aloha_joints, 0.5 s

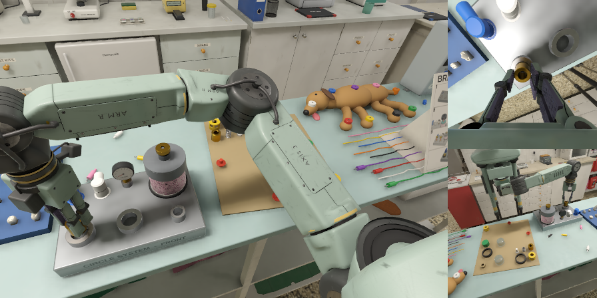R joints -10 111 -85 90 -69 95 131, 512 449 106, 0 0 -100, -49 -87 0, 31. Torso joints 617. Base. Camera 192 255 558, 68 -24 -69, -28 -96 5
[-0.171, 1.935, -1.476, 1.566, -1.206, 1.657, 2.287, 0.25, 0.617, 0.000, 0.000, 0.000]

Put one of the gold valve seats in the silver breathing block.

[-0.170, 1.924, -1.487, 1.577, -1.216, 1.643, 2.293, 0.24, 0.617, 0.000, 0.000, 0.000]
